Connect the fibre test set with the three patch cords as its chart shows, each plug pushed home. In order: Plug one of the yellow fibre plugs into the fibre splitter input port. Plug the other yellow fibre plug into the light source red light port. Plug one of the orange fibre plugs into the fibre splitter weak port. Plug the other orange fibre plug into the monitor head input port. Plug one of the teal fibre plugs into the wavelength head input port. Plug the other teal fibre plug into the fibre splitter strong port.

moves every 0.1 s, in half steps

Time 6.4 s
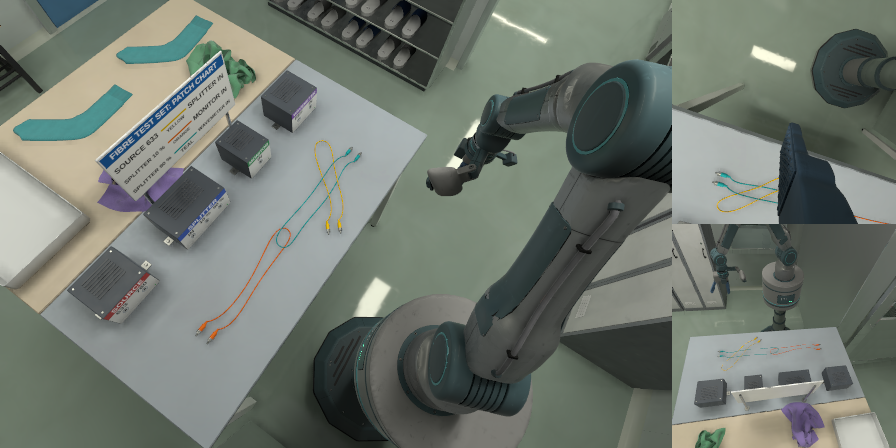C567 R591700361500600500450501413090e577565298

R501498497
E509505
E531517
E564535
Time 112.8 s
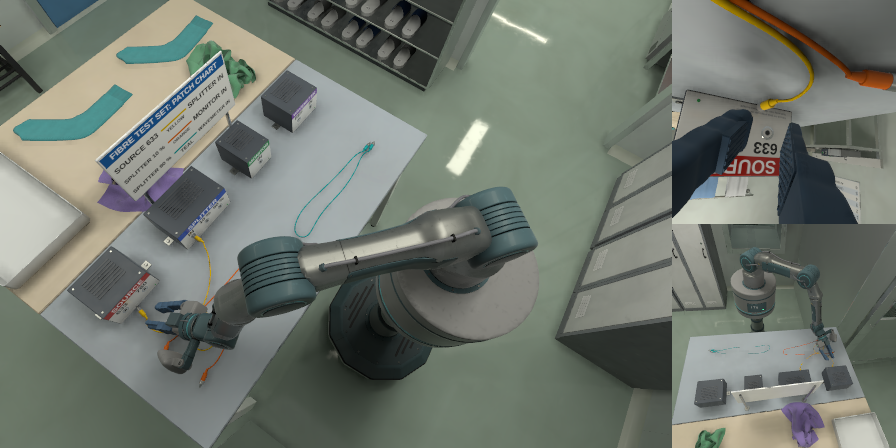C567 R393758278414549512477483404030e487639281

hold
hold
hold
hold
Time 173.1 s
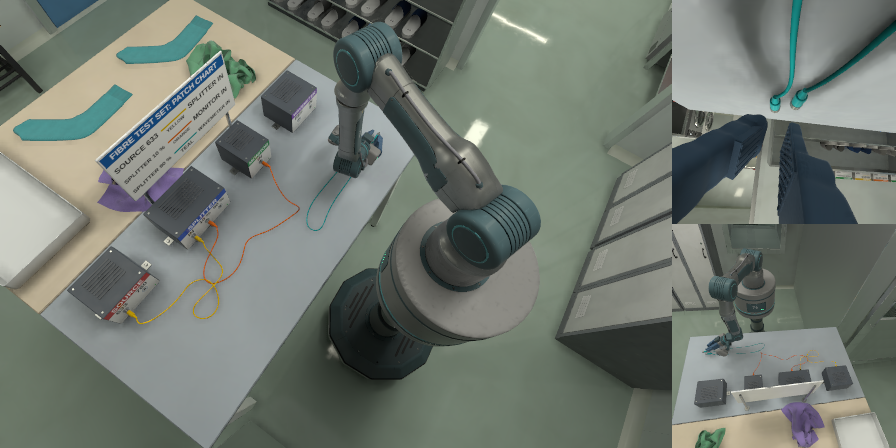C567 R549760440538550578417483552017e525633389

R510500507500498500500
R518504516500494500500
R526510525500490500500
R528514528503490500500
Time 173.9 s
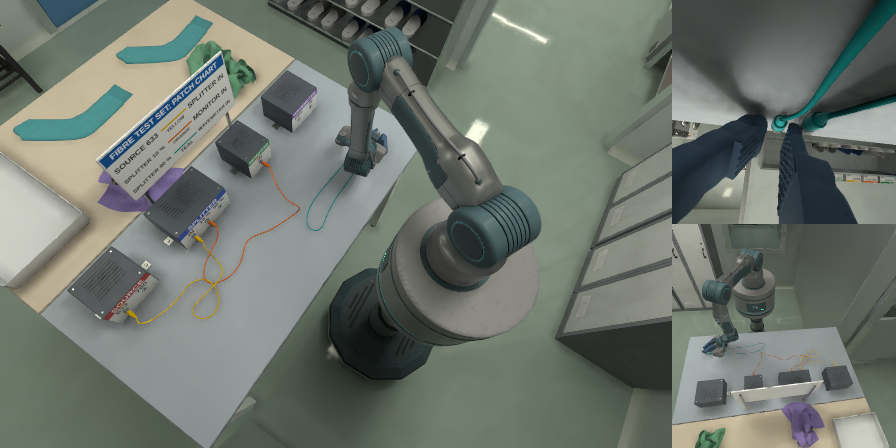C567 R554767447534549580413483547017e532640396

R499510498
hold
hold
hold
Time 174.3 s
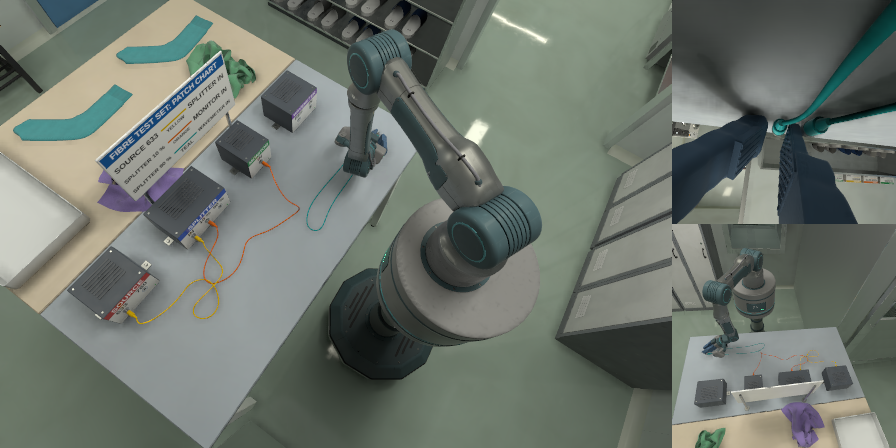C567 R554768447534549580413483547017e532641396

hold
hold
R500504497501500502483
hold
hold
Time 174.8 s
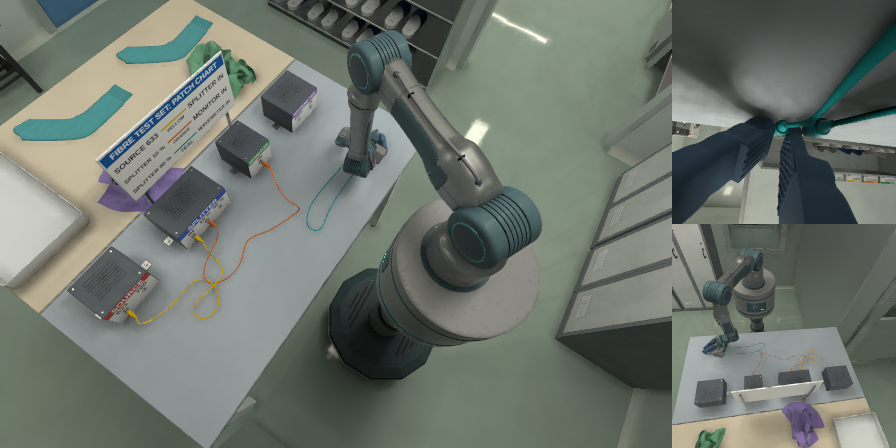C567 R555768447534549580413483547010e532642396

hold
hold
hold
hold
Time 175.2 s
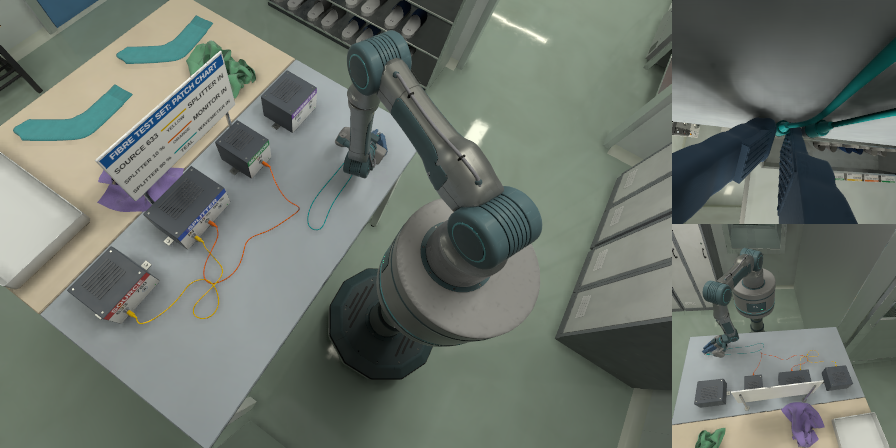C567 R555768447534548581413483547009e532642396

hold
hold
hold
hold
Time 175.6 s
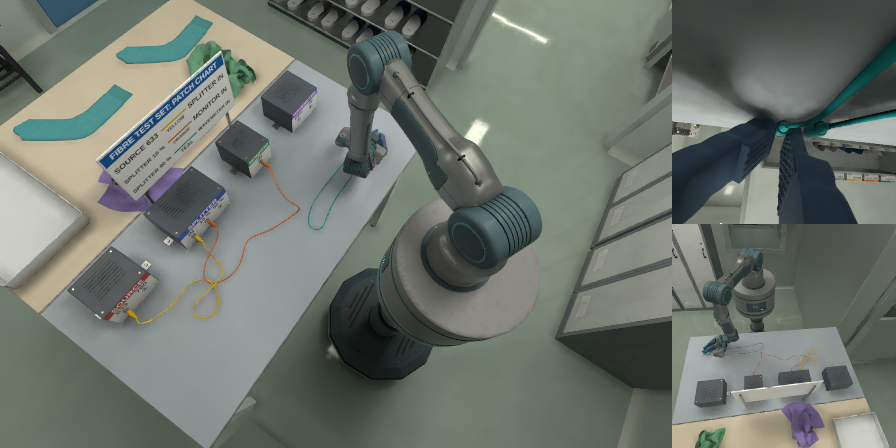C567 R555768447534548581413483547009e532642396

hold
hold
hold
hold
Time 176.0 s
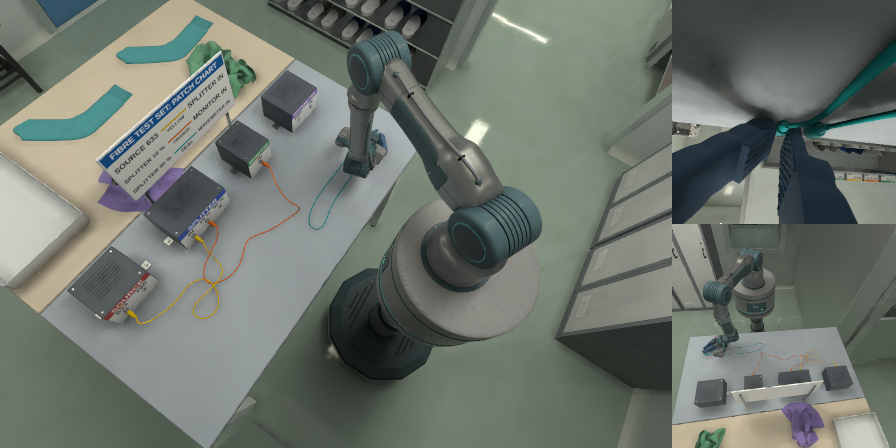C567 R555768447534548581413483547009e532642396

hold
hold
hold
hold
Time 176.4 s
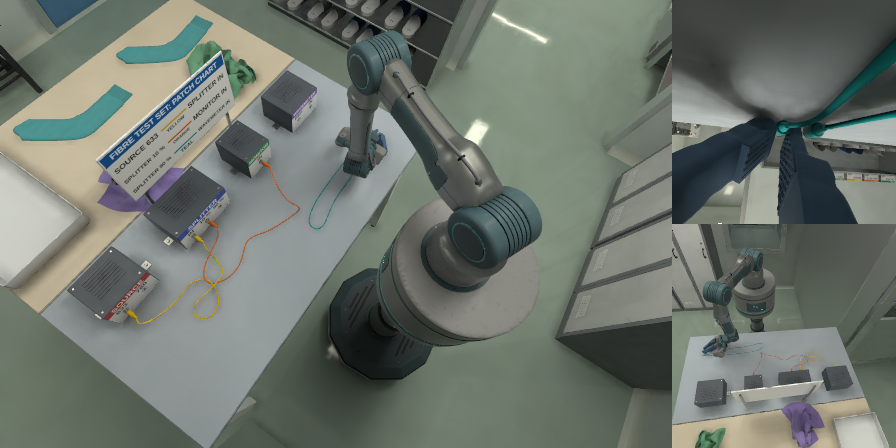C567 R555768447534548581414483547009e532642396

hold
hold
hold
R497488500
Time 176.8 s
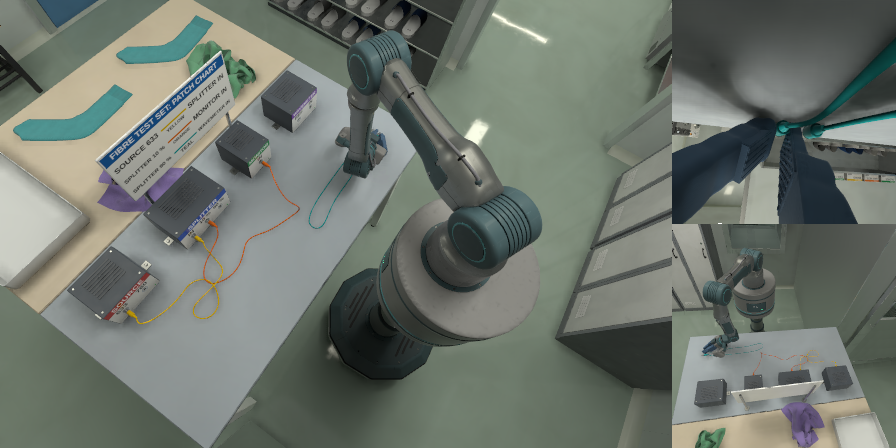C567 R555768447534548581413483547009e532642396

R494470500498496501500
R493450501498486501500
R486440501499472498500
R464444509499456496500
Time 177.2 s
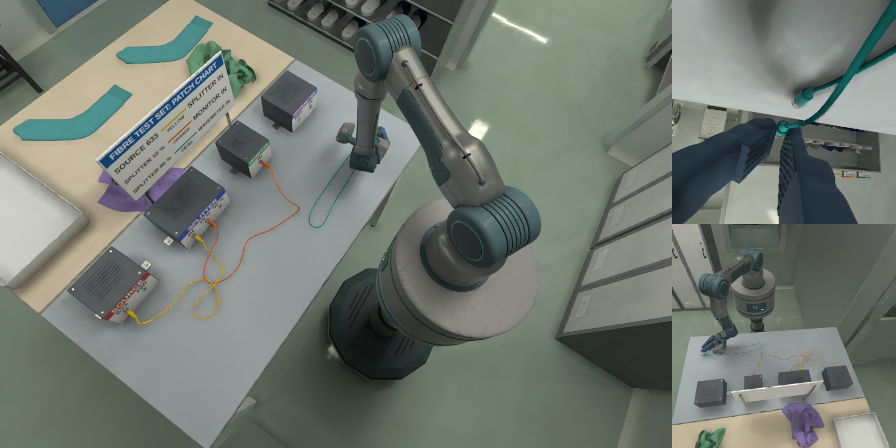C567 R552760447526549583409484538009e535633396

R443456516499446496500
R434468516500440496500
R434474517499440496500
R436478514499438496500
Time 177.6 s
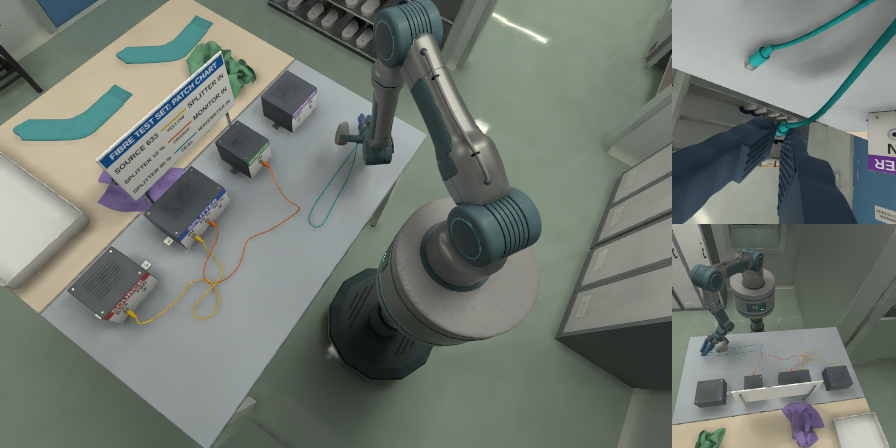C567 R540752451493550587401488499009e543626398

R435480513501438496500
R436484511502438496500
R436488513503438494500
R436492512501438494500
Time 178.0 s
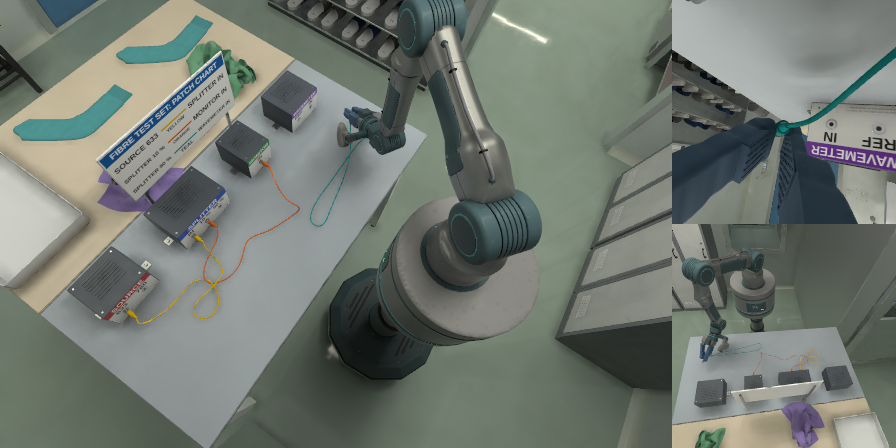C567 R525749454456550574412493452009e554622402

R432496511501438496500
R430500513504438497500
R431504516505440496500
R431508522504446495500
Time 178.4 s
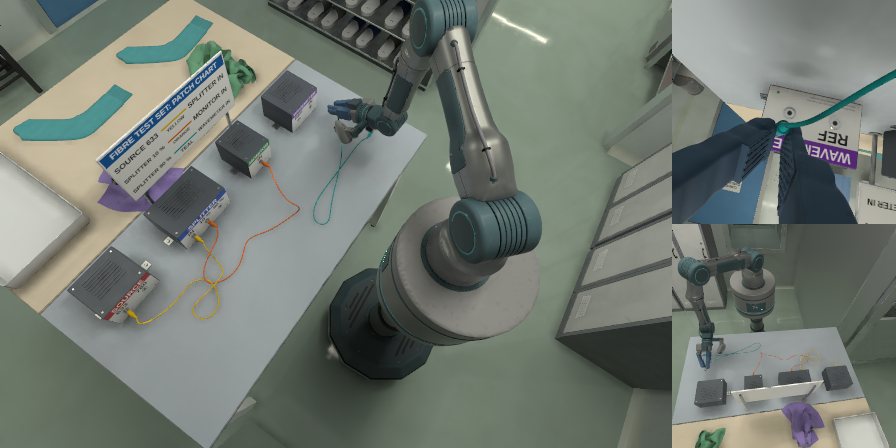C567 R510750458430550551440498420009e561624404

R432508526503456497500
R446506524502474499500
R462504519
R482500508
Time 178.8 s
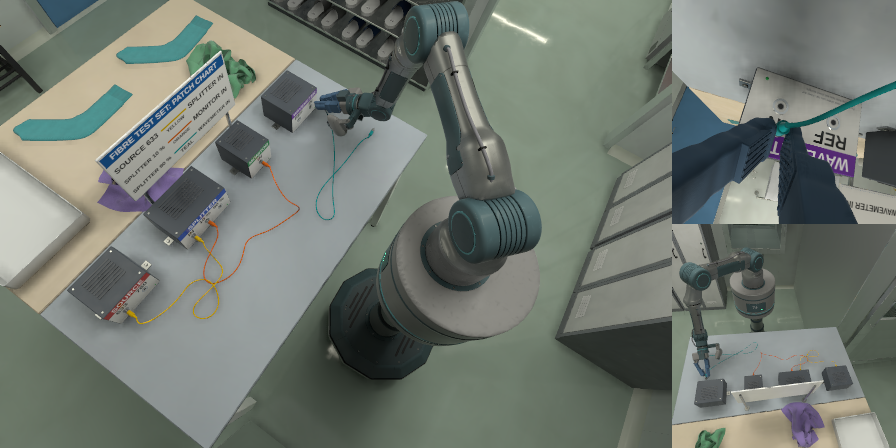C567 R500752463423551539454499411009e559630405

R494498501
hold
hold
hold
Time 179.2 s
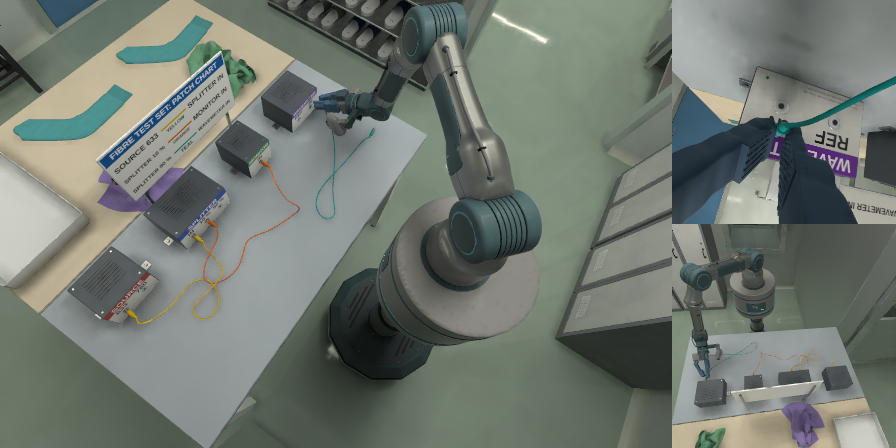C567 R500752463423550540453499411009e558630405

hold
hold
hold
hold
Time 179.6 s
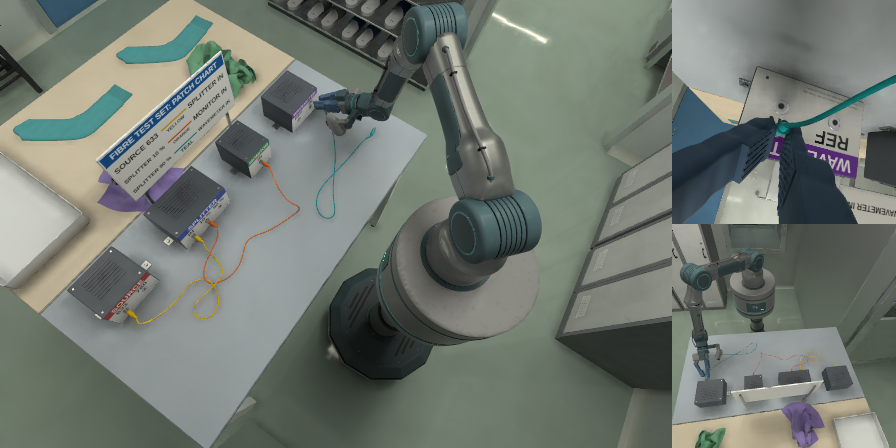C567 R500752463423550540453499411009e558630405

hold
hold
hold
hold
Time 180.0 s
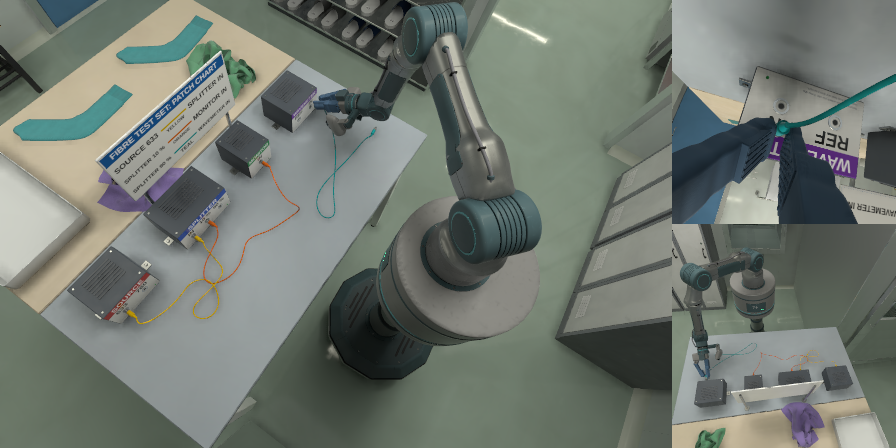C567 R500752463423550540453499411009e558630405

hold
hold
hold
hold
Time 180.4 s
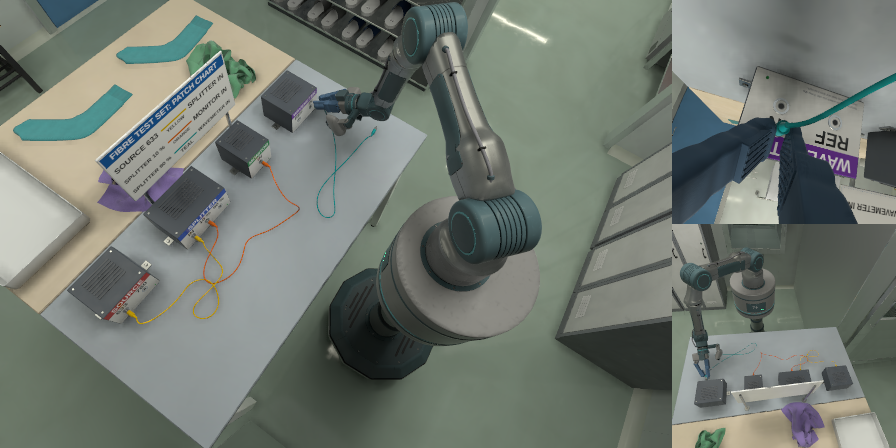C567 R500752463423550540453499411009e558630405

hold
hold
R501500497
R499504498
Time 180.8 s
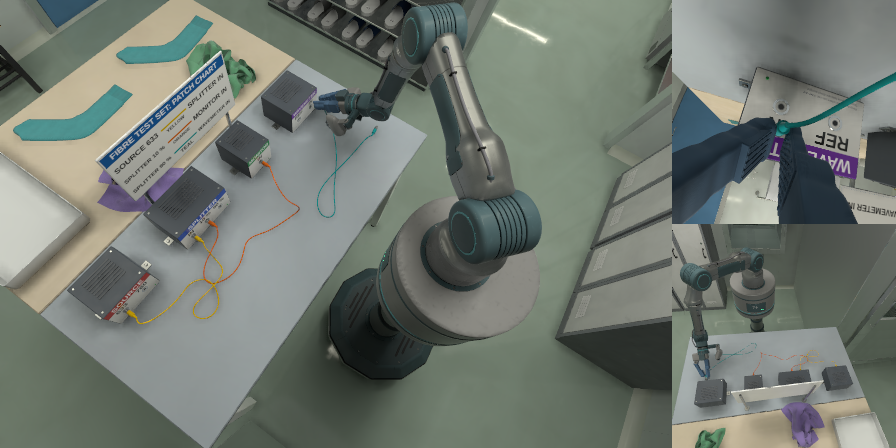C567 R500752463423550540453499411009e558630405

R499508498
R499508498
R500508496502500499500
R500508496
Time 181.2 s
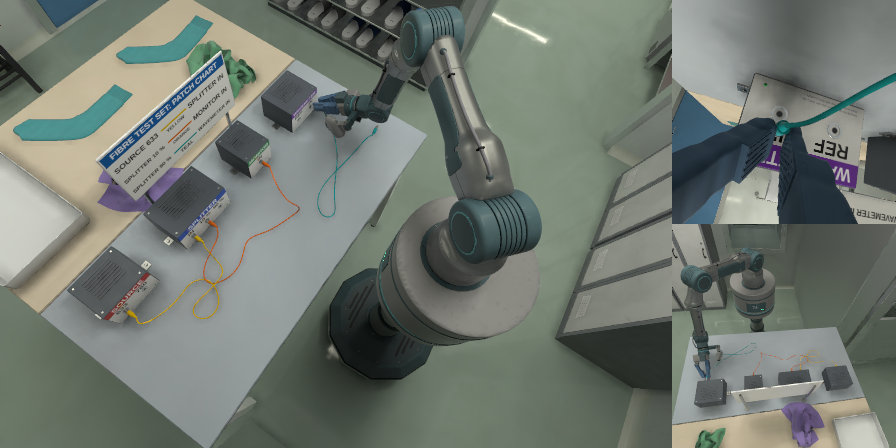C567 R499755463423550540454499411009e558632405

R501508497
R499508498
R499508498
R499508498
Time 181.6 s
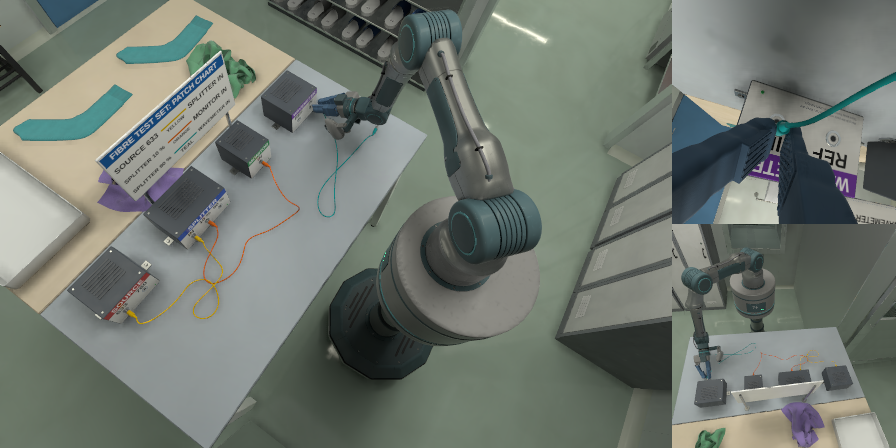C567 R499757463423550540454500411009e557635406

R497508499
R497506499502500499500
R496506500
R495504503
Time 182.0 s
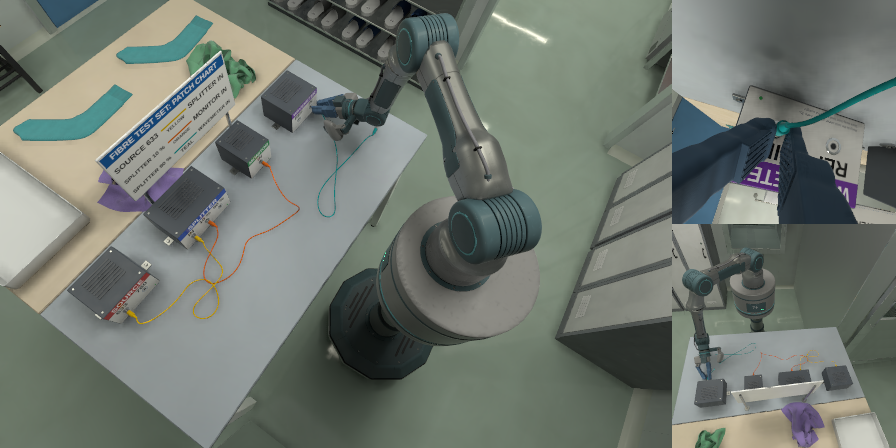C567 R498759464424551540454500411009e557637406

R493500504501500502500
R491498505502500504500
R490496503504500507500
R489492506508500514500
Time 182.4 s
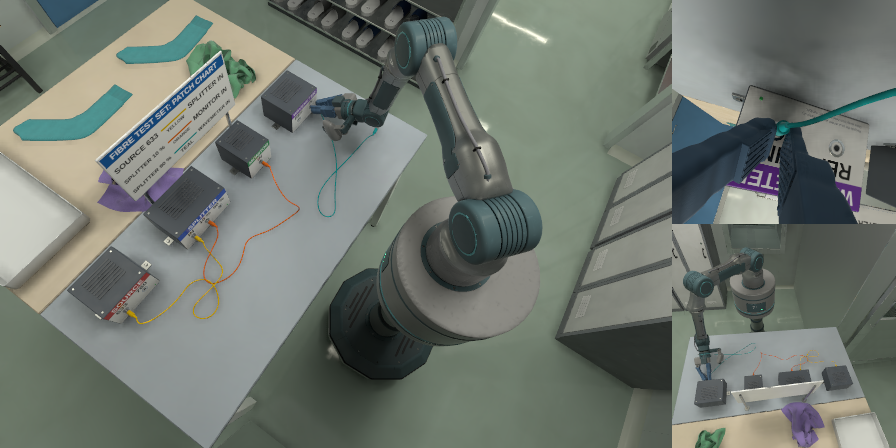C567 R497760465422547541453500412009e556639406

R488490507509500516500
R484490509507500512500
R482490510
R479490512
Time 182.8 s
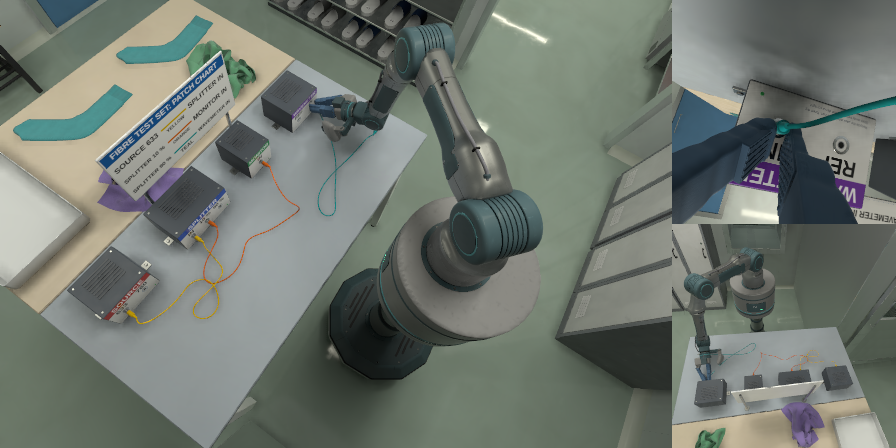C567 R496759465420542542453499412009e557643407

R501496497500500500500
R501496497503498501500
hold
hold
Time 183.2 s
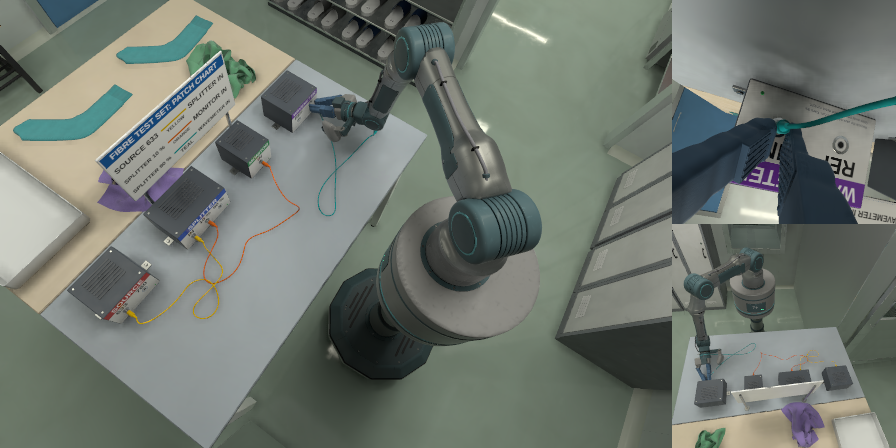C567 R496759465419541542454500411009e557643407

hold
hold
R501496497501500502500
R503496496
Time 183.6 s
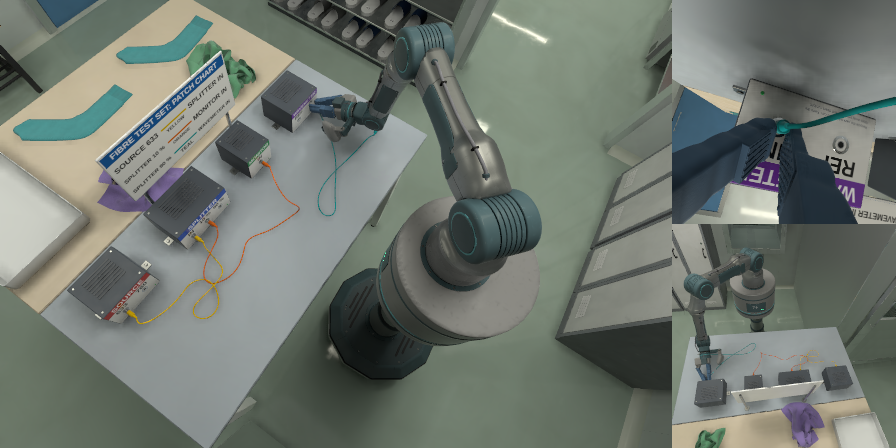C567 R496759465419541542454500411009e557643407

hold
hold
R503496496500500500510
R503496496500500500508
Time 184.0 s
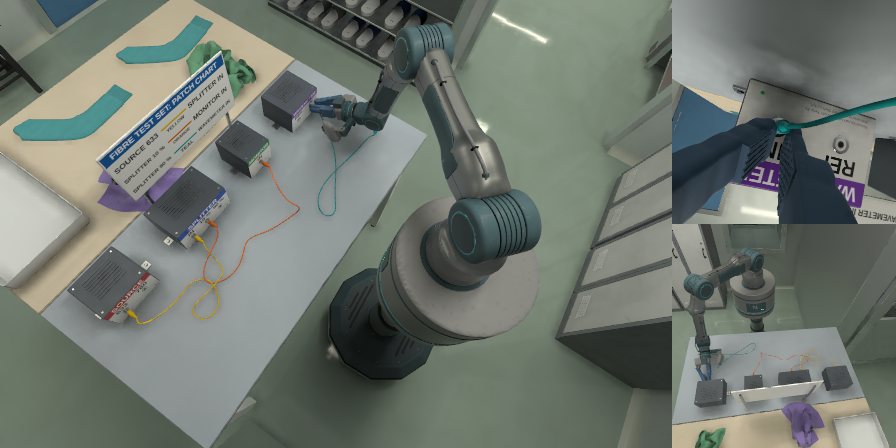C567 R496759465419541542454500411009e557643407

hold
R503496496
R503490496
R505476493
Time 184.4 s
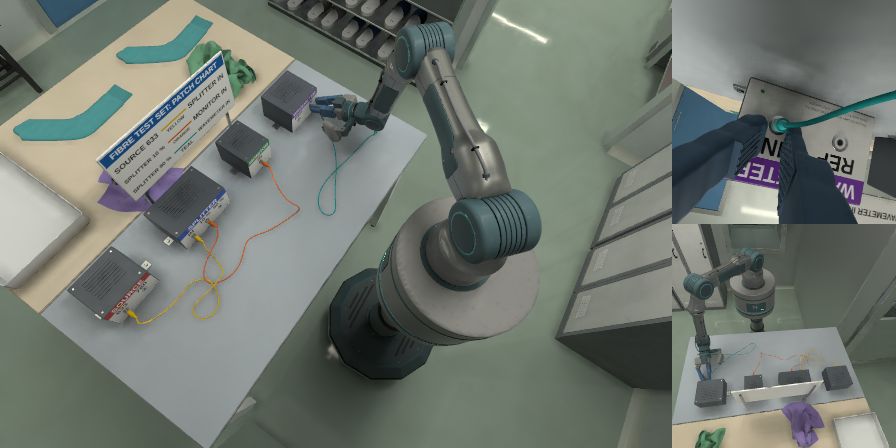C567 R496758465419541542454500411017e557642407

R516460487499502498500
R531448481498508496500
R539438483494522489500
R541432490490536483500
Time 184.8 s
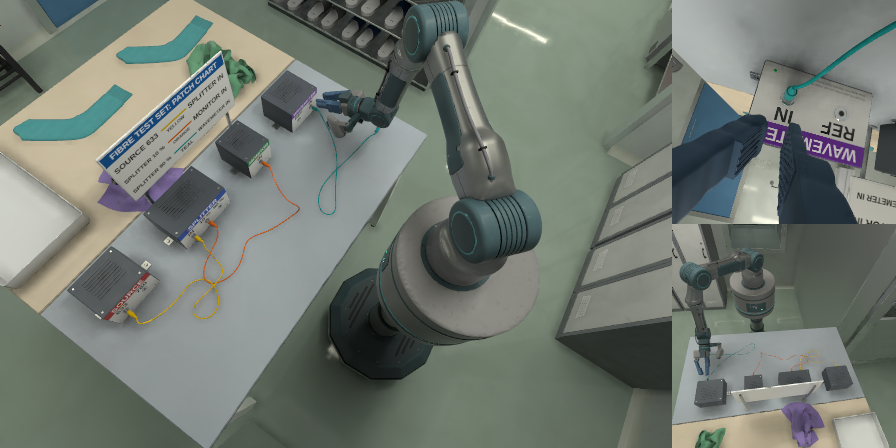C567 R503747463426546550444500417017e558629405

R534430497484546479500
R531434502482550479500
R529434506479552479500
R529434508477554481500
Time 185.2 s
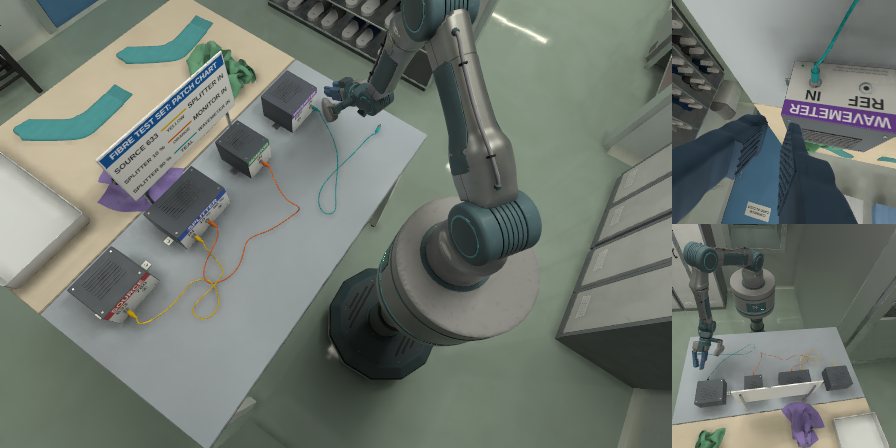C567 R509733464455563564418500442017e552606394

R525432507477550484500
R520434506477546488500
R518442505480538490500
R510454502485528494500
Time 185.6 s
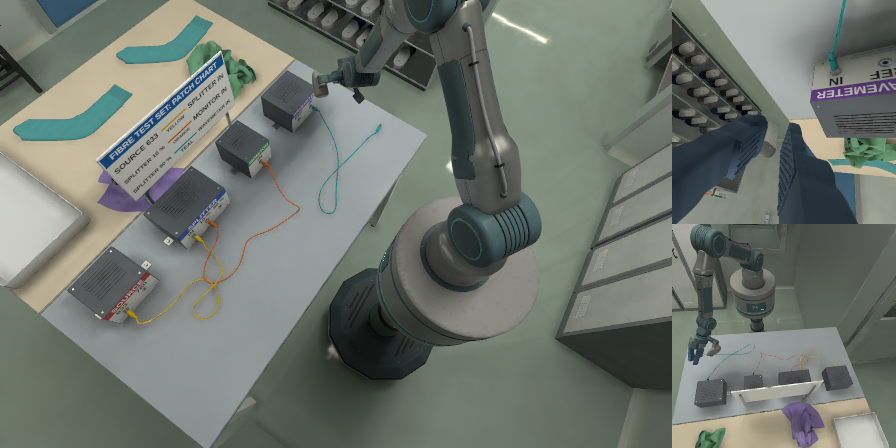C567 R514721465480575563405500469017e548591382

R504470499491516497500
R502484499
R502494499500502500500
hold
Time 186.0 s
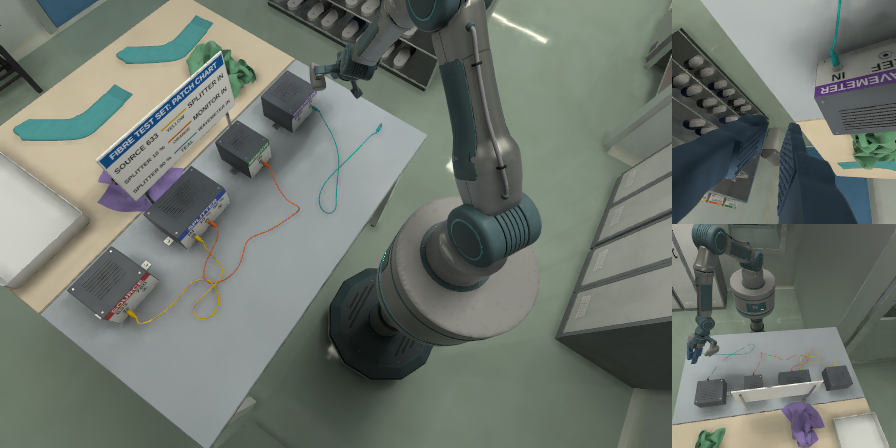C567 R514719466483577562403500474017e548589380

hold
hold
hold
hold
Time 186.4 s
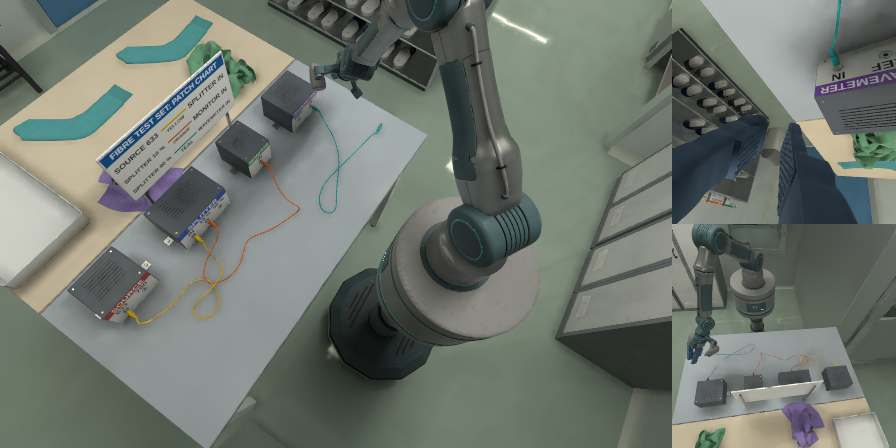C567 R514719466483577562403500474017e548589380

hold
hold
hold
hold
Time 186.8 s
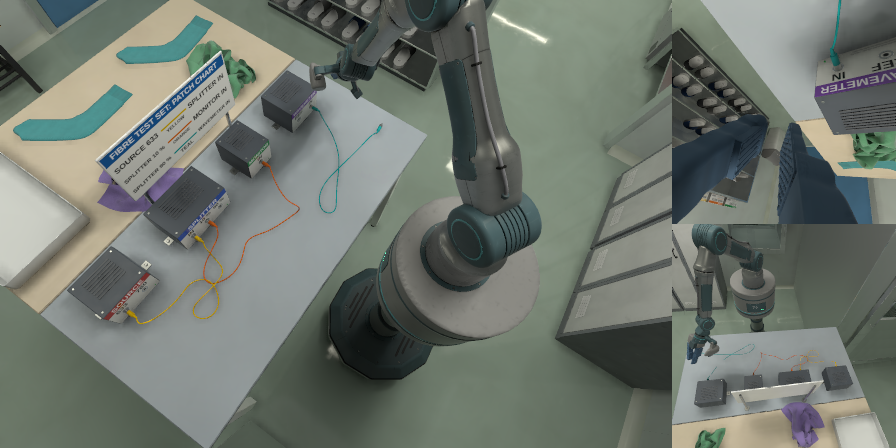C567 R514719466483577562403500474017e548589380

hold
hold
hold
hold
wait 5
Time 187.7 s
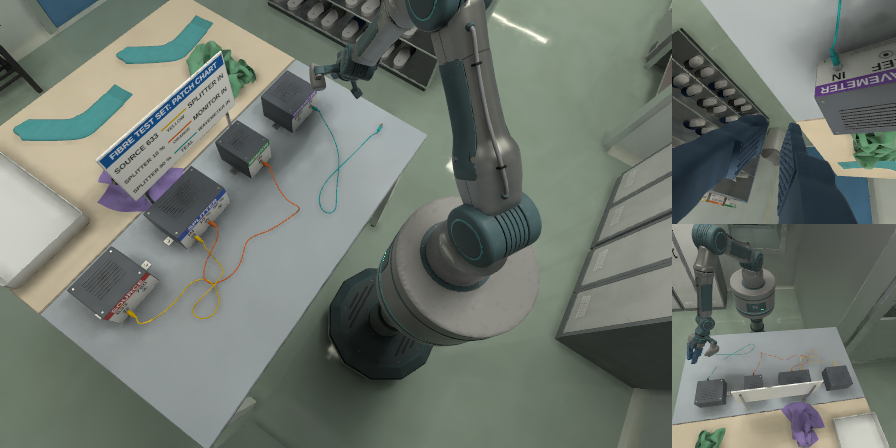C567 R514719466483576562403500474017e548589380

hold
hold
hold
hold
hold
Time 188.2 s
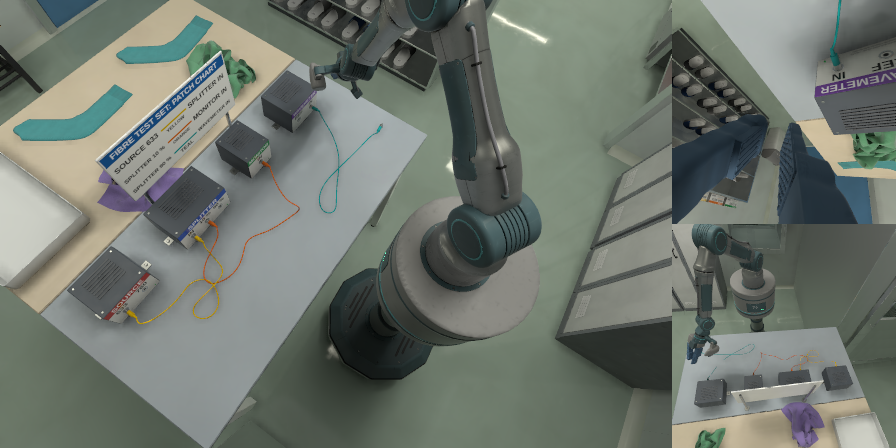C567 R514719466483576562403500474017e548589380

hold
hold
hold
hold
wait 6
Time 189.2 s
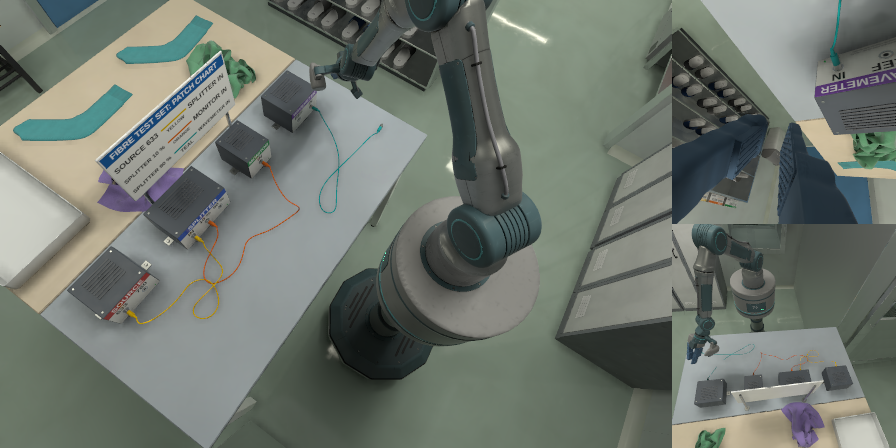C567 R514719466483576562403500474017e548589380

hold
hold
hold
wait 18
R510504492502504501500
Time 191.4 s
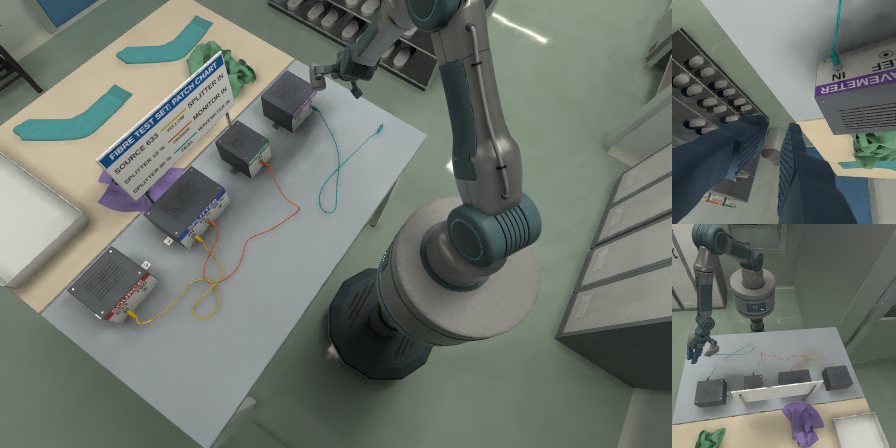C567 R514719466483576562403500474017e548589380

R522516487503510503500
R544534480507518506500
R565548476512528509500
R579560470519540509500
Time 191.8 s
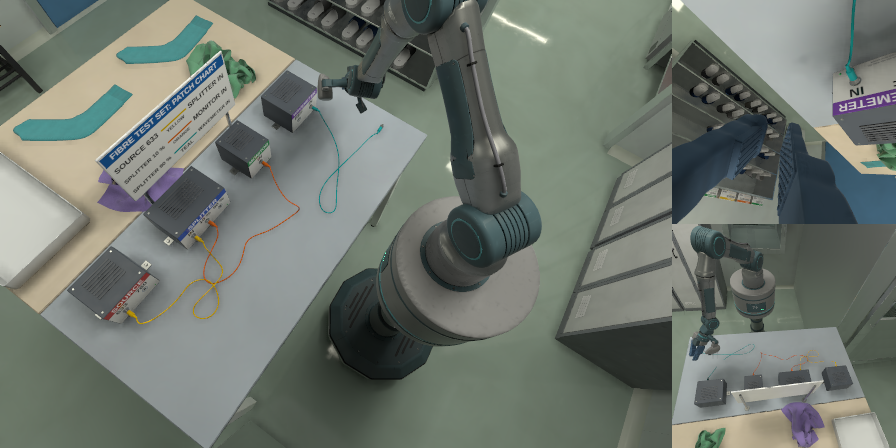C567 R524727462490572569401496490017e548592383

R586566466521548510500
R587566464524550509500
R590566466525550506500
R591566466525550503500
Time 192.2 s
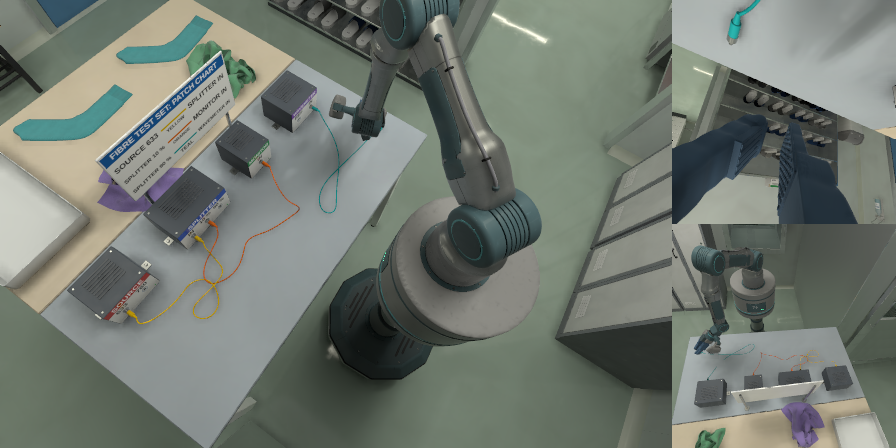C567 R543742456512560579404488524017e542607390

R590568466523550501500
R580568474520542500500
R567566485516532500500
R547552497509518499500
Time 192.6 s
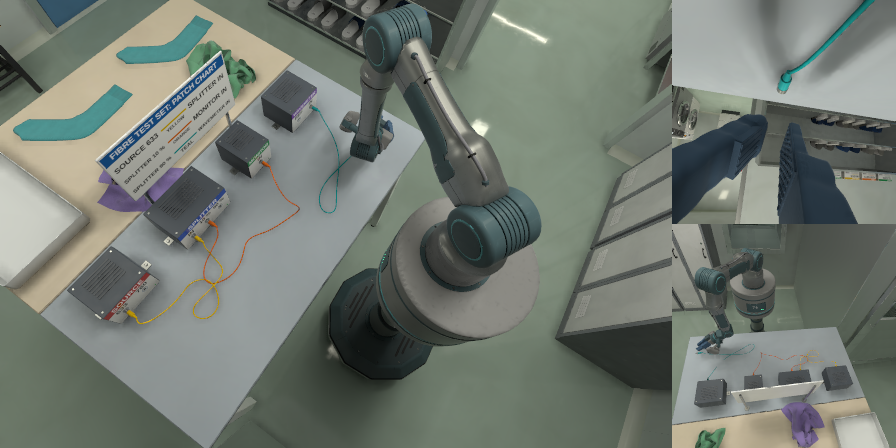C567 R558757452533550580413483547017e538627396

R524532504
R508512504
hold
R500498497
hold
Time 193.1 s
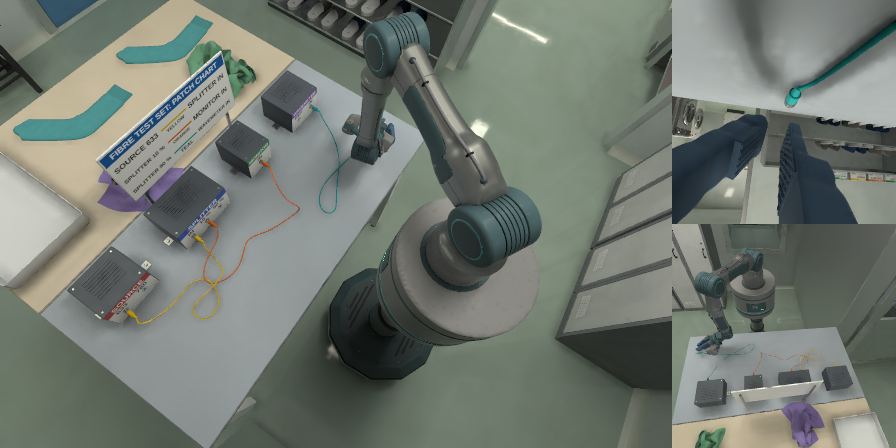C567 R560760453535550580414483548017e539633398

hold
hold
hold
hold
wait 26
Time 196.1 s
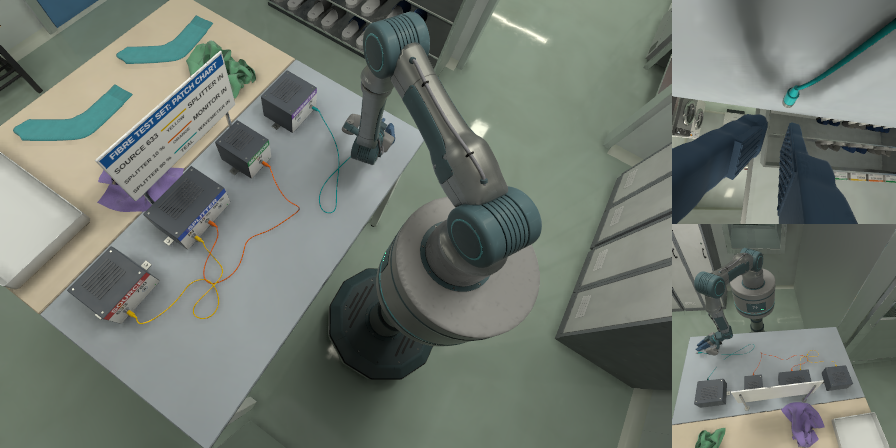C567 R560760453535550580414483548017e539633398

hold
hold
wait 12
R500504503503502500500
R499510508503506500500
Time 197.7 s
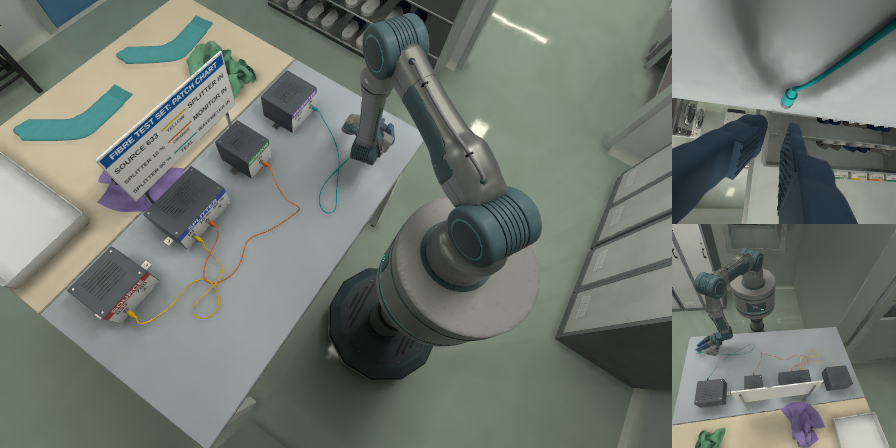C567 R560761453535549580414483549017e539633398

R498516510
R497518508500502500500
R497522503
R497522500
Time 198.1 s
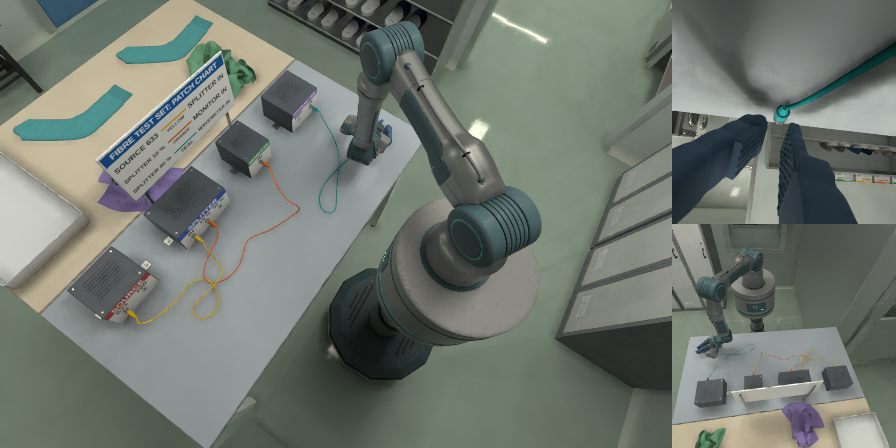C567 R559765455537549579415483550017e538638399

R497518500
R499514499
R499506499
hold
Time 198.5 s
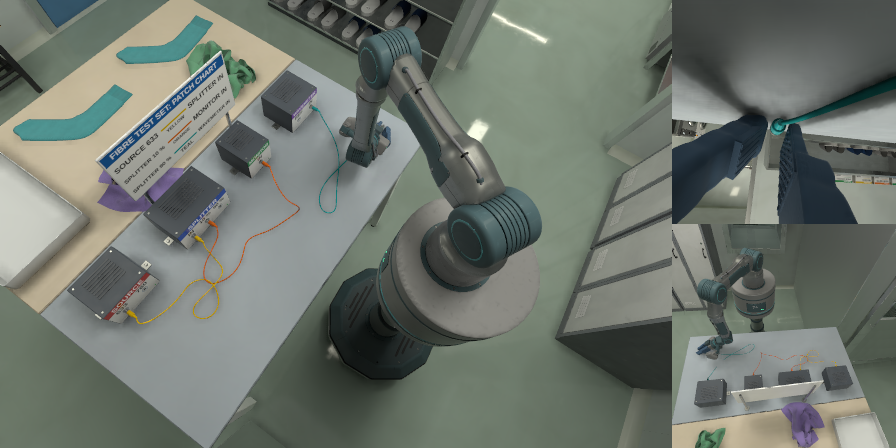C567 R559768455537549579415483550017e537642399

hold
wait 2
R499502499500500503483
hold
hold
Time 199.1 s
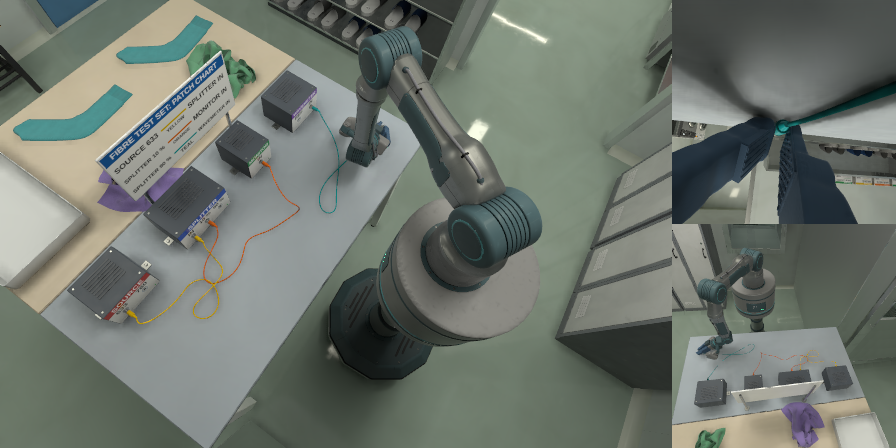C567 R559768455537549579415483550010e538641399

hold
hold
R499502499500500500500
hold
hold
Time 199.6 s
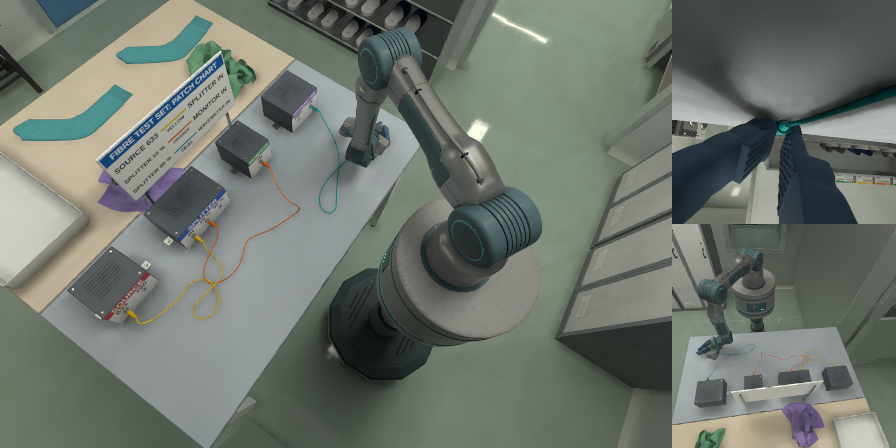C567 R559768455538548579416483551009e537642399

hold
R501486499
R500468497
R492446491500494500500
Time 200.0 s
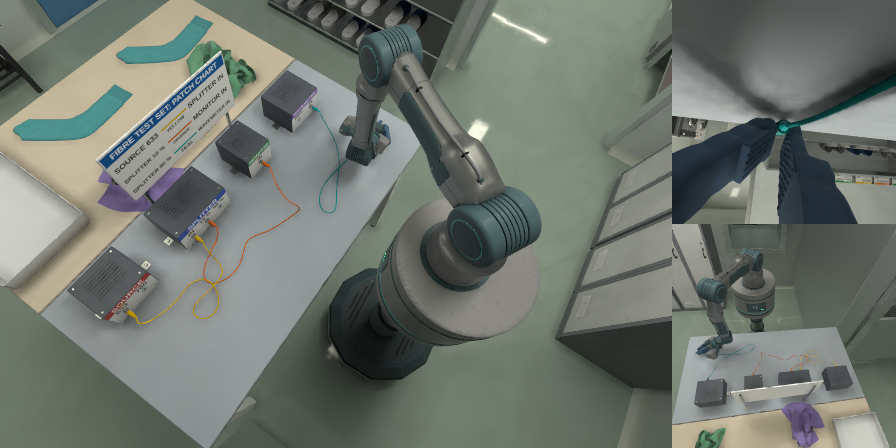C567 R559765456537549579415483550009e538639399

R480438478500488500500
R453444456500480500500
R426458436500474497500
R408466422499468496500
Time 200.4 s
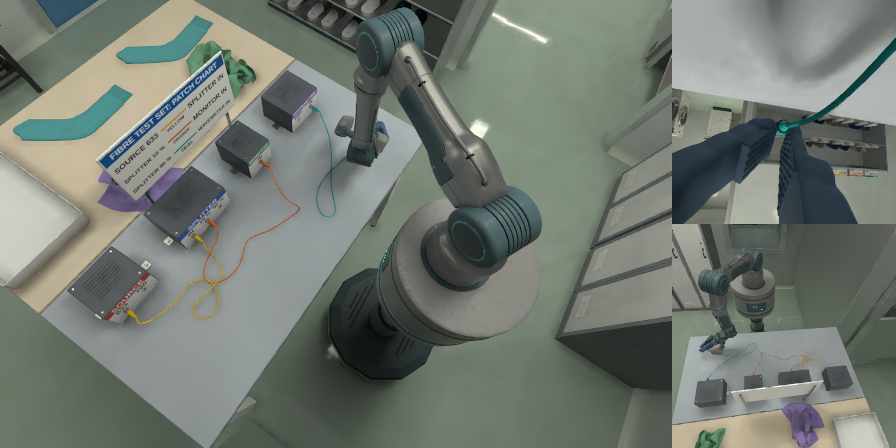C567 R549755447526549583409483538009e532628393

R401470414499464496500
R399472412498460497500
R399478413498458496500
R397484413499456496500
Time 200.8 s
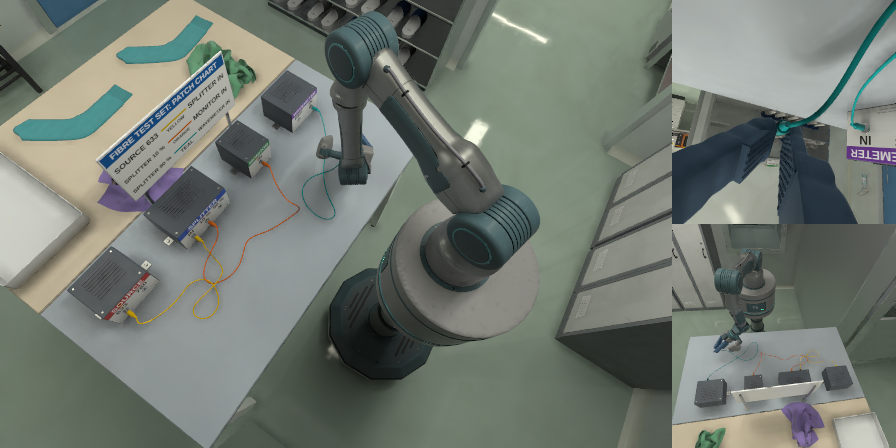C567 R528749430504550586402487512009e518623381

R394488411501454496500
R394492410501454496500
R395496409500452496500
R396498408500452496500
